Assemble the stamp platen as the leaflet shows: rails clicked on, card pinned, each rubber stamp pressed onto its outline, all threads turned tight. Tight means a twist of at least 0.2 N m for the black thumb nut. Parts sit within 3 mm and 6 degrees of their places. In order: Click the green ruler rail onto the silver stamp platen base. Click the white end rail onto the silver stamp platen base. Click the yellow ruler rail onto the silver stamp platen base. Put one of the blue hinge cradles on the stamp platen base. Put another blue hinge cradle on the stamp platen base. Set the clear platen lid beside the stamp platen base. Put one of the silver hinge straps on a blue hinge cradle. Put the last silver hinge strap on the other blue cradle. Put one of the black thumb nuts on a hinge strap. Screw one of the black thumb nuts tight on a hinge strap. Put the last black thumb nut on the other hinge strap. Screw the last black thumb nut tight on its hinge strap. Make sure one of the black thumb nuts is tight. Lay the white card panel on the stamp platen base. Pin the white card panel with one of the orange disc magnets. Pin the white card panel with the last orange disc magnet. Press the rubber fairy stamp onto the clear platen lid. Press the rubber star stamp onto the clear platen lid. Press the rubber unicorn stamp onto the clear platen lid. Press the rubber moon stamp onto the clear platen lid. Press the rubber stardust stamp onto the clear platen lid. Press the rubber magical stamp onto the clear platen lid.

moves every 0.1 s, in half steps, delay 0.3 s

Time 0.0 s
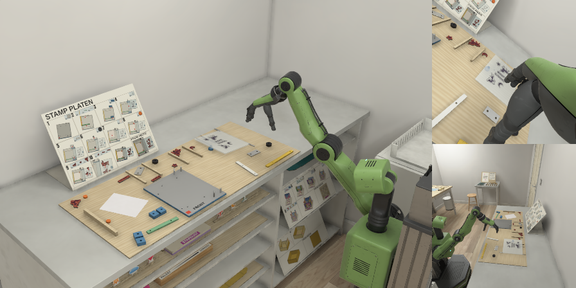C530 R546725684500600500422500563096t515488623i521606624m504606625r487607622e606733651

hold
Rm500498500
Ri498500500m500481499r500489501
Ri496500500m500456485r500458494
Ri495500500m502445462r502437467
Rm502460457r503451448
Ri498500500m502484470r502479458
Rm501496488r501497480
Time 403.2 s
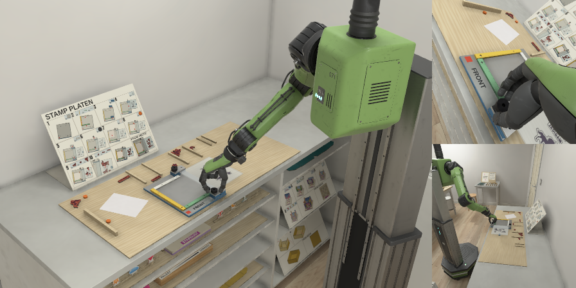C530 R501757618500600501400500495029t515525624i524569626m507570626r490540566e576660641

hold
R500500500500500500500
hold
Rt500505500i500495500m500495500
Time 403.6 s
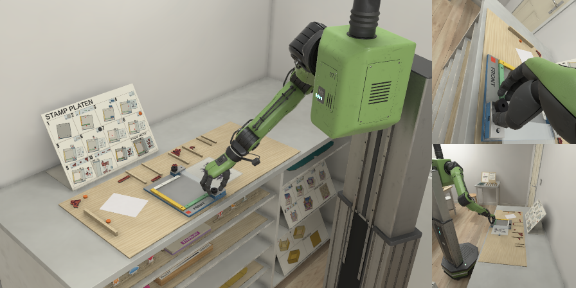C530 R501757618489598515409496459029t515525624i524569626m507570626r490540566e577660641

R501500502499502498500i500494500m500494500
R501502504499504498500t500505500i500494500m500494500
R499502502499506498500t500505500i500494500m500499499
R501502502498508499500t500502499i500498499m500497498
R501500502493516496500t501508497i499496498m499494497r500500498
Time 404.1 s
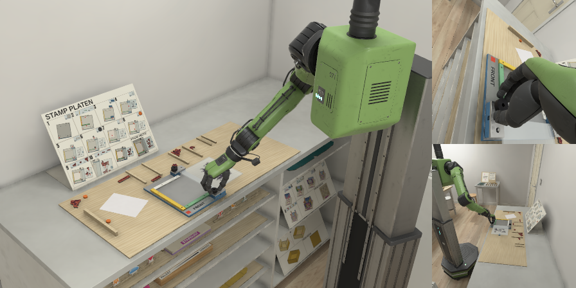C530 R501758619490598515408496461021t515529625i524564626m507566626r490540566e577660642

R499500504486532494500t501513496i498494498m499492498r500500497
R497500505474560489500r500500497
R497500505467588484500t501513496i499492497m500492497r500500497
R497500505473602485500t501511497i499492497m500493497r500500497
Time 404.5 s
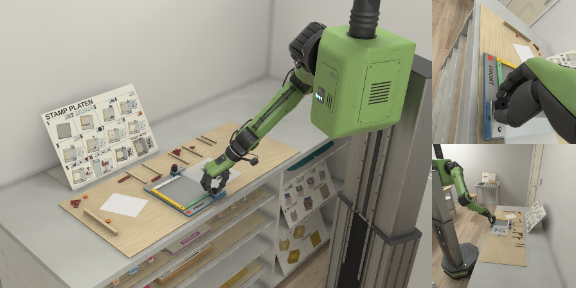C530 R501758619495599510403497474018t515531624i524564625m506565625r490540564e577660641

R499500502484604486500t501512496m500492497r500500497
R500498500496602487500t501515496i498492498r500500497
R502498499506602484500t501516495r500501497
R499500498512602482500
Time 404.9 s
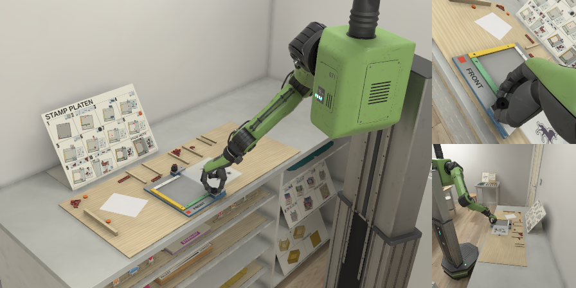C530 R501758619504599489415509552018t515530624i524563625m506564625r490540560e576664638

R499500498516602481500i498491497r500501498
R501500498515602487500
R503500497516602498500
R505498496518602512500r500501499
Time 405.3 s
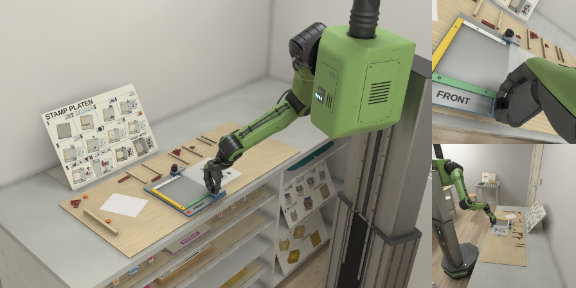C530 R501758619508599492467510594018t515530624i524563625m506564625r490541557e569678624

R507498494521602523500
R507500494529604529500
R506500492530596527500
R504500493521558517500
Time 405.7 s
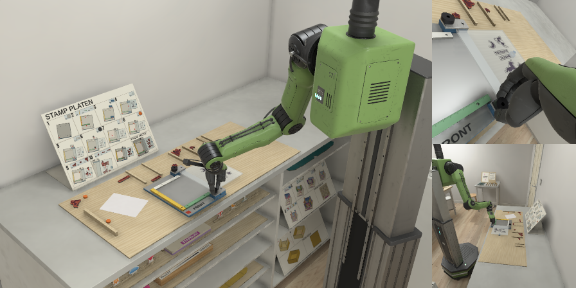C530 R501758619495600505550498586017t515531624i524563625m506564625r490542556e559686612

R503500495508522506500
hold
hold
R502498499498494499500t500511497i499492498m500494498r500501500
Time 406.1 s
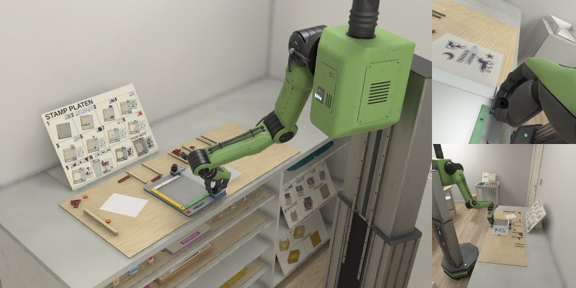C530 R501758618489597521578496562018t516531624i524564626m506564625r490542556e553688606

R500498500496488495500t500504499i500497499m500498499r500501500
R501498502492478494500t500499500i500501500m500501500r500499500
R501498502487464491500t499498500i499502500m500502500r500499500
R500498506478436481500t499497500i499503500m500503500
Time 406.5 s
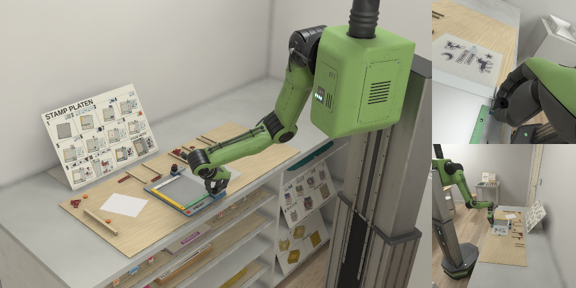C530 R501758618490598519576495564018t516531624i524564626m506564625r490543556e553688606

R496498507474410474500t499497500m500503500
R495500505475398472500
R497500503479398477500i500501500r500499502
R499500502483398492500t500498500r500499505
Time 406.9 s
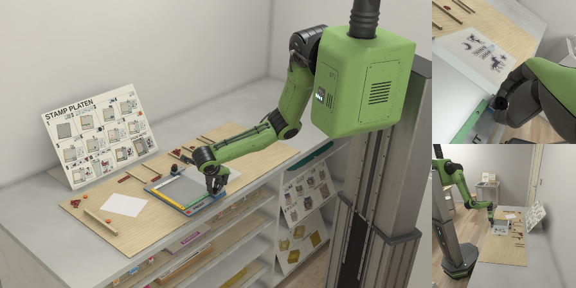C530 R501757619499600502540499592025t516528624i523568626m506568625r490542556e559686613

R500500500485398506500r500498506
R504500499484398517500r500499506
R504500501483398521500t499499500r500500505
R504500501487398520500
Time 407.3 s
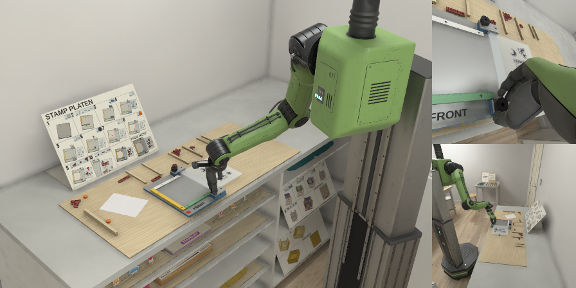C530 R501757619510599493465510593028t516526624i523569626m506569625r490541560e569678624

R502500499496398516500r500500502
R501500498508398514500
R501500496521398515500
R503500495531398516500
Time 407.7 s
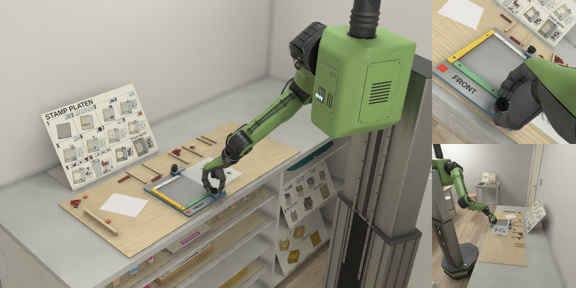C530 R501758619504599490409508542029t515525624i523569626m506569625r490540565e576664638

R507500494538406518500
R503500497527440513500
hold
hold
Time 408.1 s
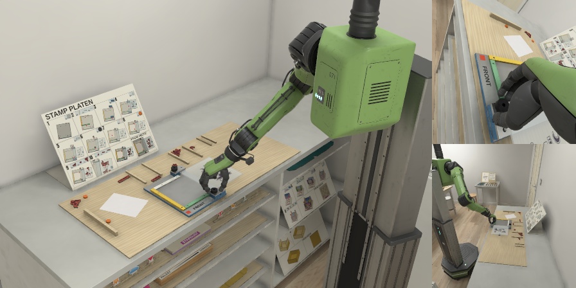C530 R501757618493599512405497468029t515525624i523569626m506569625r490540566e577660641

hold
R500500500500500500500
Rt500503501i500494500m500496500
R501500502500502500500t500504501i500493500m500495500
R501500502499504498500t500504500i500493499m500495500
R501502502499506498500t500506500i500495500m500499500
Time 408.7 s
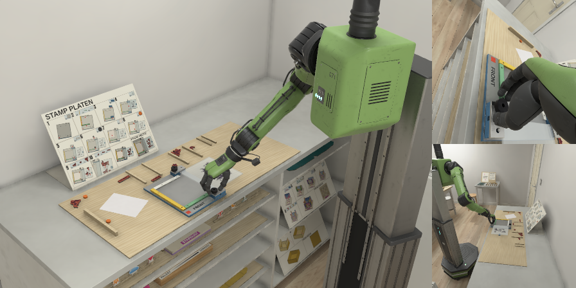C530 R501758618489598515409496459028t515525624i523569626m506568625r490540566e577660641

R501502502498508499500t500502499i500497499m500498499
R501500502493516496500t501508498i499495498m500495498r500500499
R499500504486532494500t502514496i499492497m500492497r500500497
R497500505474562489500t502517495i498490497m499490496
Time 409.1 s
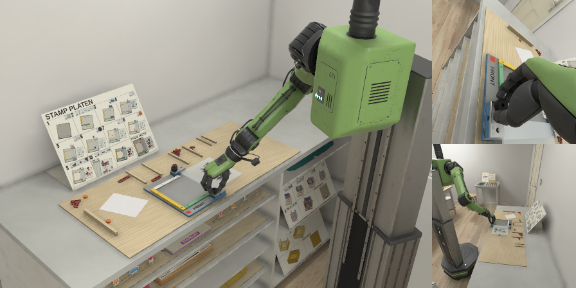C530 R501758619491599514407496463020t515529625i524563626m506565626r490540566e577660641

R498500507467588484500i498490497r500500497
R498500507473600485500r500500497
R499500504484604486500
R501500502496604487500t500516495r500500497
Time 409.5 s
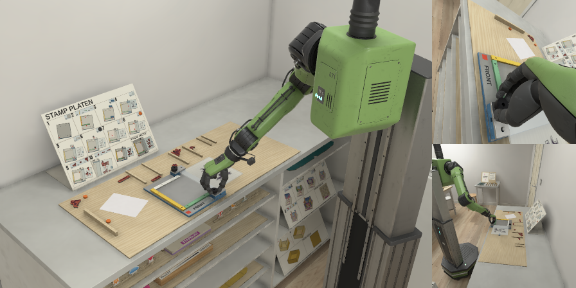C530 R501758619500600501400500496018t515531624i524562626m506565625r490540563e576661641

R502500499506602484500
R501500498514602482500m500493498r500501497
R501500498515602479500
R504500499515602487500
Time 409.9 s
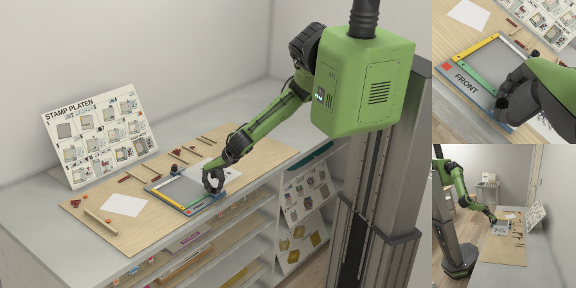C530 R501758619505599489433511573018t516530624i524562626m506564624r490540559e575671633

R505500496516604498500t499516495r500501499
R507498496518604512500
R509498495522602525500
R509500493527602530500i498490497m500491497r500501499
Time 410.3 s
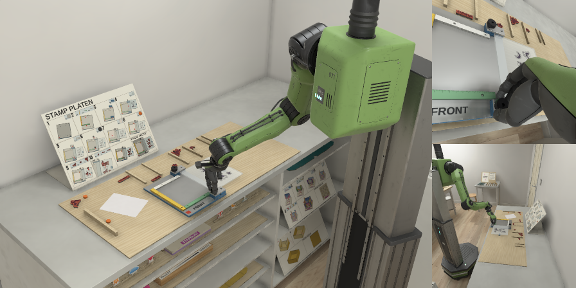C530 R500758619508599494495507600018t516530624i524562626m506564625r490541557e563683617

R507500490530596527500
R506500492521560517500
R503500495508522506500
hold
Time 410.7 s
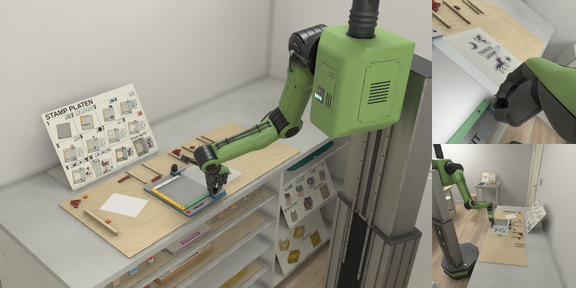C530 R501758619491599512566497575018t516531624i524563626m506565625r490543556e554687608

hold
R502498499500500500500
hold
hold
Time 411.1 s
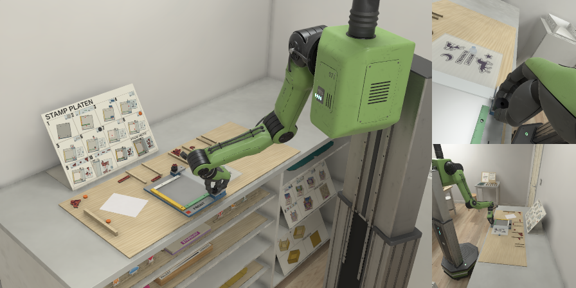C530 R501758619489597521579496562017t515531624i524563626m506564625r490543556e553688606

Rt500515495i498488496m500492497
Rt500513496i498490497m500493498
R501500498498494499500t500505499i499496499m500497499
R502498499496490495500t500499500i500501500m500501500
R500498500492480494500t500498500i500502500m500502500
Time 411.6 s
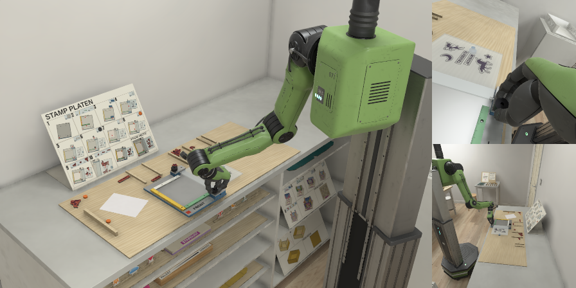C530 R501758619489597521579496561018t515531624i524563626m506564625r490543556e553688606

R499498502487468491500t499498500i500503500m500503500
R497498505481442483500t499497500i499503500m500504500
R495500505474416474500t500496500i499504499m500504500r500499504
R497500505474400472500t500497500i499502499m500501500r500497506
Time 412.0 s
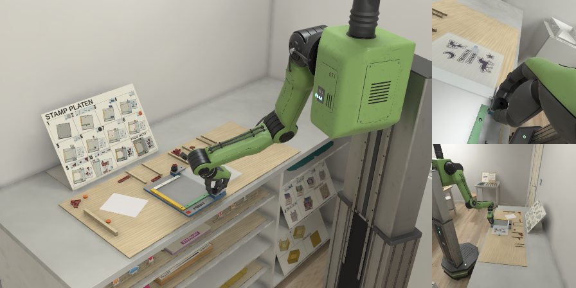C530 R501757618491598516572496570022t516529624i525566626m506566625r490543556e555687608

R497500503479396477500r500497507
R499500502483398490500r500499506
R500500500485398504500i500499500
R504500499485398514500
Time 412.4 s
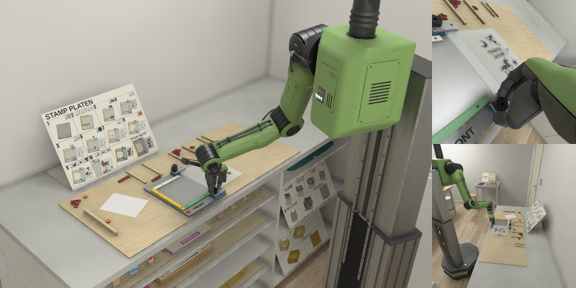C530 R501757619506600496516503599029t515525624i524570625m506569625r490541561e562684617

R504500501483398521500r500500501
R504500501487398520500
R502500499494398516500
R501500498506398515500
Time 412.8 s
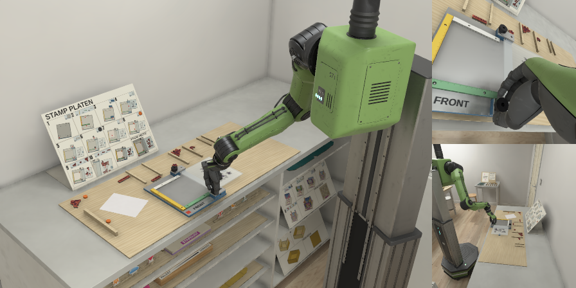C530 R501757619507599491443512581029t515525624i523569625m506569625r490540565e574672632

R501500498516400514500
R501500498515432510500
R502500499505474505500
R500500500501496502500
